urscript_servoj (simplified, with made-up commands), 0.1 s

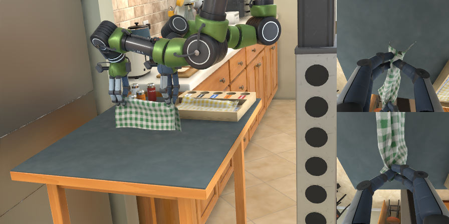R joints -44 -5 109 32 -70 134, 335 118 145, 1 11 -99, -3 -99 -11, 0, tips 0 -5 143, 12 6 145, -12 7 145. L joints -8 8 95 35 -98 102, 510 112 136, 1 9 -100, -4 -100 -9, 0, tips 0 7 143, 12 -7 145, -12 -6 145. Torso joints 807. Base. Camera -188 1393 525, 37 -88 -29, -93 -36 -9
right: servoj([-0.7745, -0.0833, 1.9021, 0.5583, -1.2230, 2.3431])
right: rq_move(255)
right: set_thumb([0.000, -0.005, 0.143])
right: set_index([0.012, 0.006, 0.145])
right: set_middle([-0.012, 0.007, 0.145])
left: servoj([-0.1361, 0.1452, 1.6588, 0.6094, -1.7028, 1.7804])
left: rq_move(255)
left: set_thumb([0.000, 0.007, 0.143])
left: set_index([0.012, -0.007, 0.145])
left: set_middle([-0.012, -0.006, 0.145])
set_torso([0.807])
set_base([0.000, 0.000, 0.0000])

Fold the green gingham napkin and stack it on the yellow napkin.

right: servoj([-0.7606, -0.2283, 2.0363, 0.5567, -1.2232, 2.3353])
right: set_thumb([0.000, 0.005, 0.138])
right: set_index([0.012, -0.003, 0.142])
right: set_middle([-0.012, -0.001, 0.142])
left: servoj([-0.2746, 0.0811, 1.7318, 0.5557, -1.6463, 1.8954])
left: set_thumb([0.000, -0.003, 0.139])
left: set_index([0.012, 0.002, 0.141])
left: set_middle([-0.012, 0.002, 0.141])
